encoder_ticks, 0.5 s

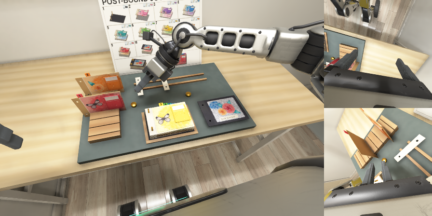R joints 75 41 -86 96 -73 52 -7, 460 -39 893, 1 67 -74, 78 -46 -42, 20. L joints 97 78 -80 138 -76 100 -118, 280 270 1000, 0 0 -100, 0 100 0, 110. Torso joints 384. Base. Head -15 54. Camera 110 -19 1247, 56 -15 -81, -26 -96 0
2897,2518,1068,3145,1213,2634,1965,20,3157,2937,1141,3623,1186,3190,702,110,384,0,0,2048,1874,2666

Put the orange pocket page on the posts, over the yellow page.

2693,2405,1306,2876,1425,2647,1223,20,3157,2937,1141,3624,1186,3190,702,110,384,0,0,2048,1875,2665
